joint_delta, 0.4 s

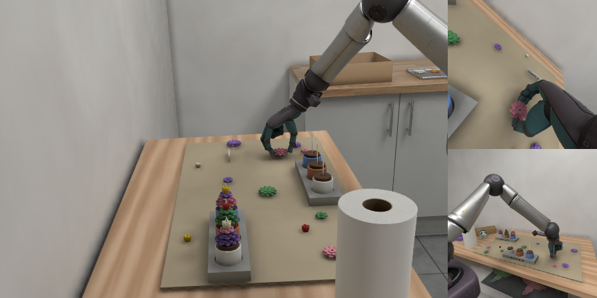R joints 6 52 -40 95 93 46 -103, 568 -241 36, 0 0 -100, 100 7 0, 40, tips 15 18 124, 23 73 125, 6 73 125, -9 41 58, -21 41 53. Torso joints 719. Base. Camera 623 1150 575, 8 -93 -36, -100 -6 -5

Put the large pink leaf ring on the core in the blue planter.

R404360436598398517544485t501512498i499496500m500494499r499500499l500501498 T501 B500500500
